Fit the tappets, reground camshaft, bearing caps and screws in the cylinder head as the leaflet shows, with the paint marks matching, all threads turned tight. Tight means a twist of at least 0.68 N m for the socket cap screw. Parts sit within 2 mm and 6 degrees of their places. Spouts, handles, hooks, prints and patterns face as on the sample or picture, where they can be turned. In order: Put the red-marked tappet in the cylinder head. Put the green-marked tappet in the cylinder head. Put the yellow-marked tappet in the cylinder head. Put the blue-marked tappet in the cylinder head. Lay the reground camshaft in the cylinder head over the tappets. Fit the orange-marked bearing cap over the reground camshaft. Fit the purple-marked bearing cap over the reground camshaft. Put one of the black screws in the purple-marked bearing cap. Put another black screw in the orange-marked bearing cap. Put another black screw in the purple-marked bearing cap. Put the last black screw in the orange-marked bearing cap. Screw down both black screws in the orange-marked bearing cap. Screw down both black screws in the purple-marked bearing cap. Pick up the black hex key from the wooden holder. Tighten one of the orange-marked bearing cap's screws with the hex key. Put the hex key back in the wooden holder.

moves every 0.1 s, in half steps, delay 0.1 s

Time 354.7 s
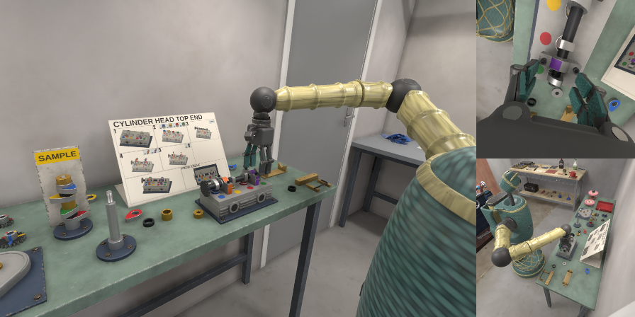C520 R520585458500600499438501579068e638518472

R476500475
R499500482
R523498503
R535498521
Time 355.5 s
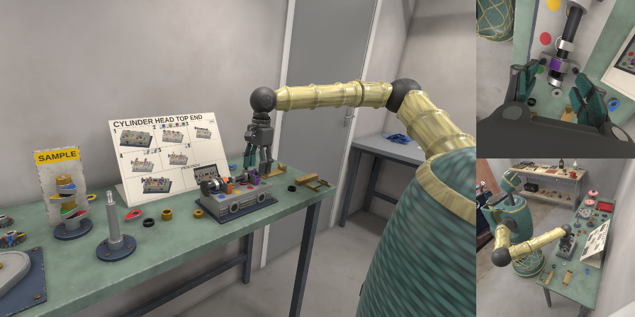C520 R521585458500600500438500579067e640518472

R476500475
R499500482
R523498501
R533498520
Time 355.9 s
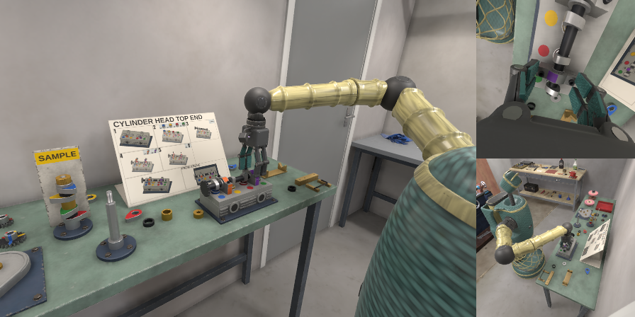C520 R517585454500600500438500578068e637517472

R525498523
R501498518
R476498496
R466500477
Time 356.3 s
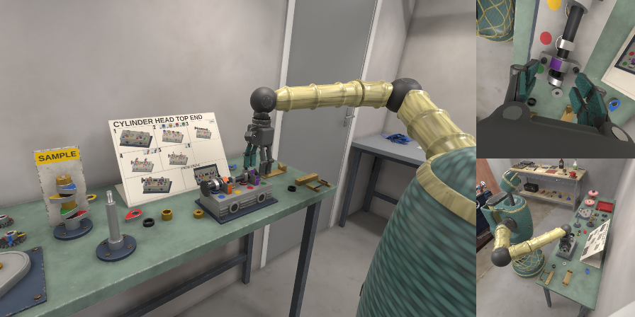C520 R521585458500600499438501579068e638517472

R476500475e478496500
R499500482e502504501
R523498503
R533498520
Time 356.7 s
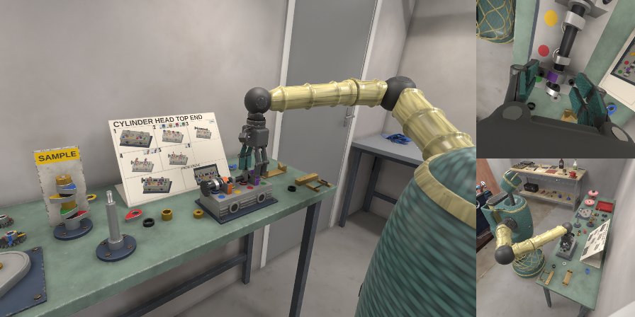C520 R517585454500600500438500579068e637517472

R521498522
R500498515
R477498497
R465500479
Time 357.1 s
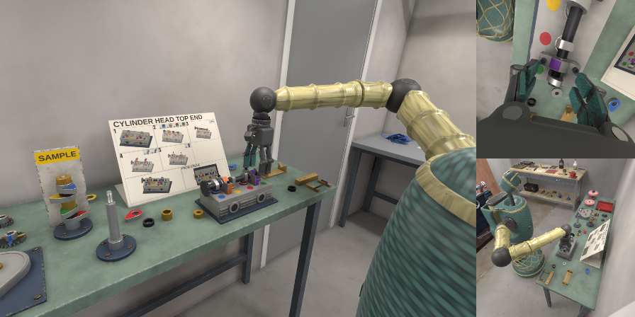C520 R520585458500600499438501579068e638518472

R476500475
R499498482
R523498501
R533498520
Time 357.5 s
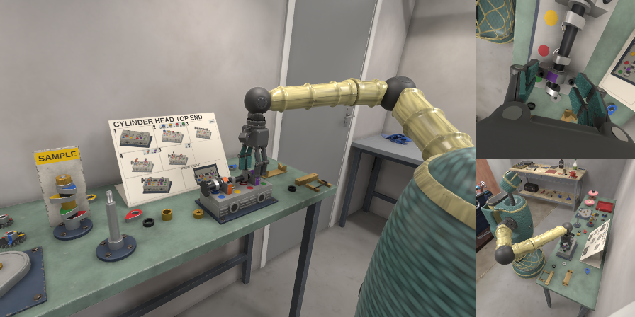C520 R517585454500600500438500578068e637517472

R523498523
R500498515
R476498496
R465500479
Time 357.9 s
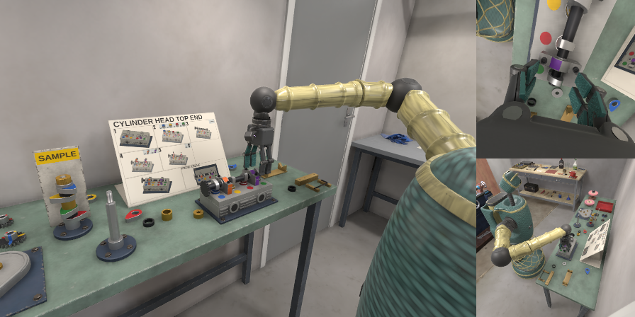C520 R521585458500600499438501579068e638517472

R476500475
R497500481
R522500500e523510503
R535498519
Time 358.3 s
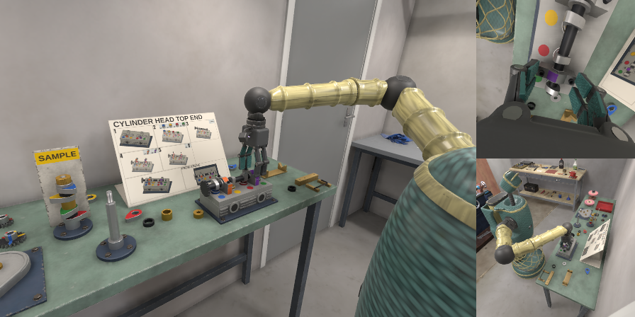C520 R517585454500600500438500578068e637517472

R529498514
hold
R506496496
hold
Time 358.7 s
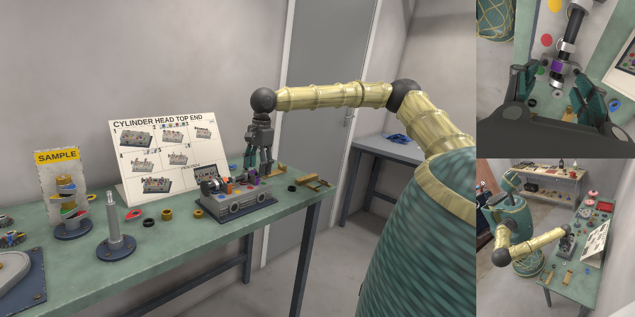C520 R521585456500600500438500579067e640518472

R504496500
R500496506
R490498509
R474500496
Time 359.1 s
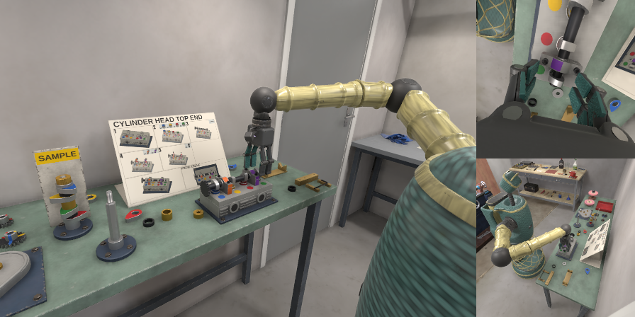C520 R521585457500600500439500579067e640518472

R468502478
R472502469501502503500
R480502466
R500500485
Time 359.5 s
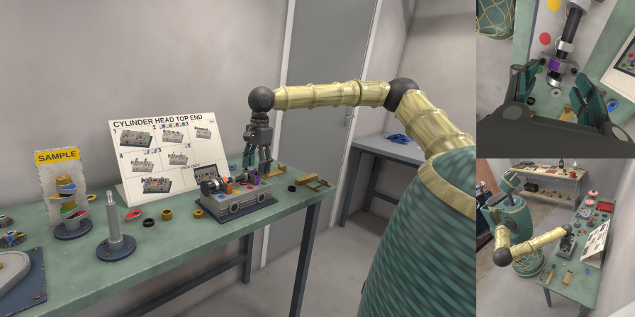C520 R520585456501600500437501578067e636517472

R523498512
R526498526
R514498528
R484500502
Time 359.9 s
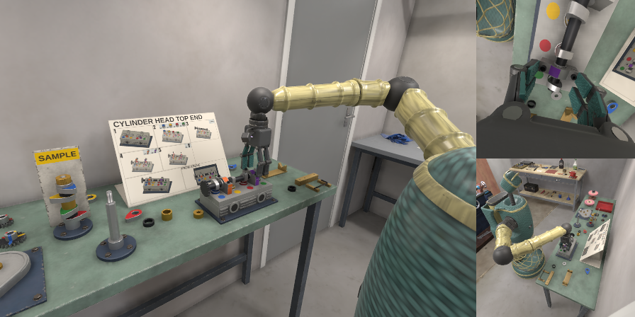C520 R521585457500600500438500579067e639518472

R465498475
R470498464
R479500461
R492498473499504502500
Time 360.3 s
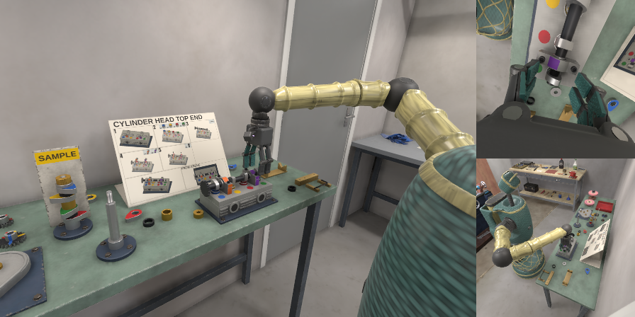C520 R521585458501600501437500578066e635516471

R502498486
R497498497
R489498506e534526508
R478502500
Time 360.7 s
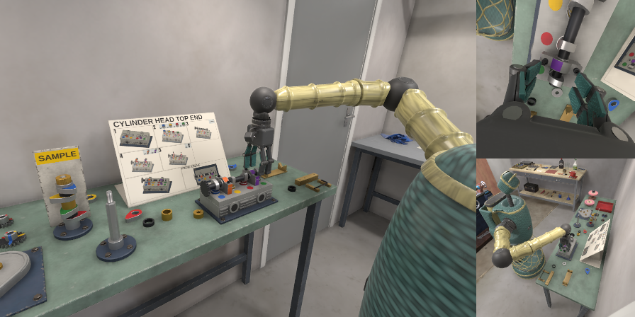C520 R520584457500600501438499578066e635515471

R483504493
R500502494
R514504493
R523500501
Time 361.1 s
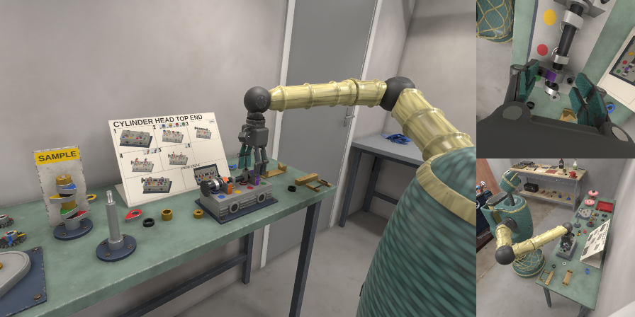C520 R517585454500600500438500578067e636517472

R530498517
R523498523
R503498519
R477500497
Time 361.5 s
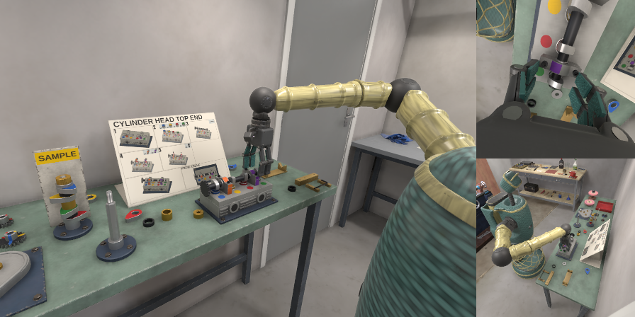C520 R521585457500600500438500578067e640518472

R464500476
R473500467
R480500464
R493500475
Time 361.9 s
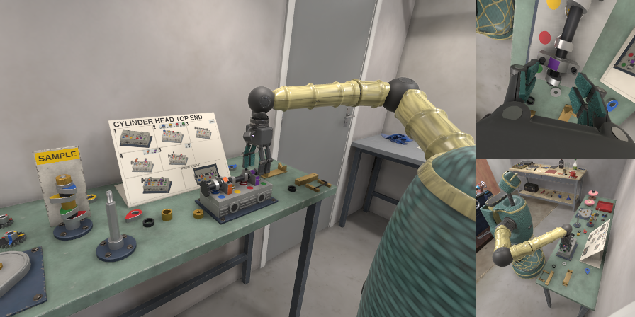C520 R521585457501600500436500577066e636516472

R502498490
R497498501
R489498506
R476500494
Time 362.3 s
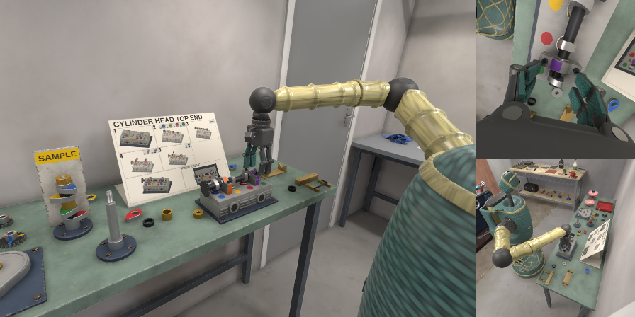C520 R521585457501600501437500578066e636516472

R468502478
R474502470
R483502467
R513502495
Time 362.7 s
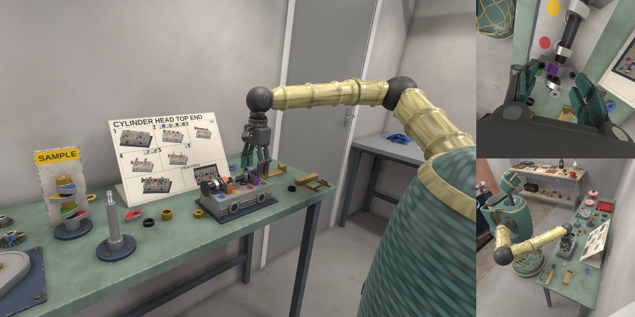C520 R517585454501600500436500577067e634516472

R534498518e548520505
R532498533
R520498534
R505498524
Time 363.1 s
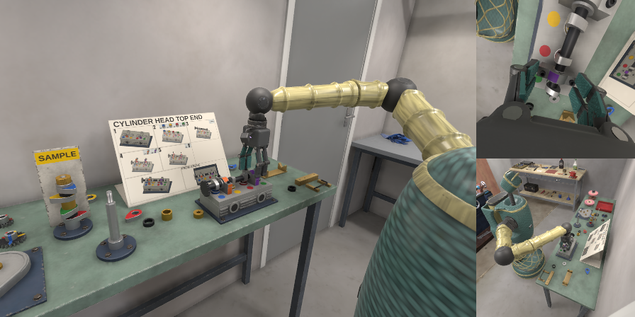C520 R517585454499600498434500575066e637519473

R495498511503514497500
R496500490503510497500
R500500480
R511500494
